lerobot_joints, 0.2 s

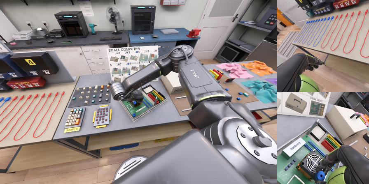R joints 95 30 -113 114 -108 104 -20, 416 -184 80, 0 1 -100, 27 -96 -1, 12, tips 14 29 124, 25 56 126, 6 57 125, -9 40 58, -21 40 53. L joints -11 66 40 129 54 -104 47, 349 470 219, 0 0 -100, -82 -57 1, 96, tips 15 12 123, 21 -106 124, 4 -106 125, -13 -107 122, -28 -104 102. Torso joints 467. Base. Head -28 48. Camera 92 -36 575, 59 -32 -74, -47 -88 0
{"right_j1.pos": 94.9, "right_j2.pos": 29.6, "right_j3.pos": -113.2, "right_j4.pos": 114.1, "right_j5.pos": -107.8, "right_j6.pos": 103.7, "right_j7.pos": -20.5, "right_grip.pos": 13, "right_thumb_x.pos": 14.2, "right_thumb_y.pos": 29.4, "right_thumb_z.pos": 124.3, "right_index_x.pos": 24.9, "right_index_y.pos": 56.2, "right_index_z.pos": 126.0, "right_middle_x.pos": 6.4, "right_middle_y.pos": 57.3, "right_middle_z.pos": 125.2, "right_ring_x.pos": -9.3, "right_ring_y.pos": 39.8, "right_ring_z.pos": 58.4, "right_little_x.pos": -21.2, "right_little_y.pos": 40.4, "right_little_z.pos": 53.1, "left_j1.pos": -11.4, "left_j2.pos": 65.7, "left_j3.pos": 39.9, "left_j4.pos": 129.2, "left_j5.pos": 53.9, "left_j6.pos": -103.6, "left_j7.pos": 47.5, "left_grip.pos": 100, "left_thumb_x.pos": 15.1, "left_thumb_y.pos": 12.0, "left_thumb_z.pos": 123.1, "left_index_x.pos": 21.1, "left_index_y.pos": -105.7, "left_index_z.pos": 124.2, "left_middle_x.pos": 4.0, "left_middle_y.pos": -106.2, "left_middle_z.pos": 125.3, "left_ring_x.pos": -12.5, "left_ring_y.pos": -106.9, "left_ring_z.pos": 121.5, "left_little_x.pos": -28.1, "left_little_y.pos": -104.4, "left_little_z.pos": 102.2, "t1.pos": 467.5, "forward.pos": 0.0, "left.pos": 0.0, "turn_left.pos": 0.0, "pan.pos": -28.1, "tilt.pos": 47.9}

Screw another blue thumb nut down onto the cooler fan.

{"right_j1.pos": 98.6, "right_j2.pos": 24.5, "right_j3.pos": -117.3, "right_j4.pos": 103.2, "right_j5.pos": -89.2, "right_j6.pos": 102.1, "right_j7.pos": -2.8, "right_grip.pos": 0, "right_thumb_x.pos": 16.9, "right_thumb_y.pos": 45.8, "right_thumb_z.pos": 119.4, "right_index_x.pos": 21.7, "right_index_y.pos": 44.8, "right_index_z.pos": 121.5, "right_middle_x.pos": 5.7, "right_middle_y.pos": 49.5, "right_middle_z.pos": 121.2, "right_ring_x.pos": -9.4, "right_ring_y.pos": 39.8, "right_ring_z.pos": 58.1, "right_little_x.pos": -21.0, "right_little_y.pos": 40.8, "right_little_z.pos": 52.6, "left_j1.pos": -11.1, "left_j2.pos": 66.0, "left_j3.pos": 40.1, "left_j4.pos": 129.2, "left_j5.pos": 54.3, "left_j6.pos": -104.0, "left_j7.pos": 47.6, "left_grip.pos": 100, "left_thumb_x.pos": 15.0, "left_thumb_y.pos": 12.0, "left_thumb_z.pos": 123.1, "left_index_x.pos": 21.1, "left_index_y.pos": -105.6, "left_index_z.pos": 124.2, "left_middle_x.pos": 4.0, "left_middle_y.pos": -106.2, "left_middle_z.pos": 125.3, "left_ring_x.pos": -12.6, "left_ring_y.pos": -106.9, "left_ring_z.pos": 121.5, "left_little_x.pos": -28.2, "left_little_y.pos": -104.4, "left_little_z.pos": 102.2, "t1.pos": 465.4, "forward.pos": 0.0, "left.pos": 0.0, "turn_left.pos": 0.0, "pan.pos": -28.0, "tilt.pos": 47.9}
